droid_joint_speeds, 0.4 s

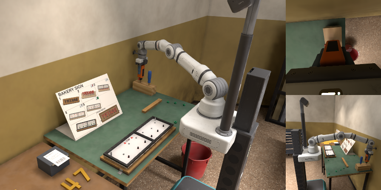R joints 21 69 36 0 75 -22, 766 -267 984, 0 1 -100, 2 -100 -1, 42. Torso joints 585. Base. Camera -340 1349 1762, 49 -74 -45, -82 -58 6

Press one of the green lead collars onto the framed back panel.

[0.00, 0.01, -0.01, 0.00, 0.00, 0.00, 0.46, 0.000, 0.000, 0.000, 0.000]
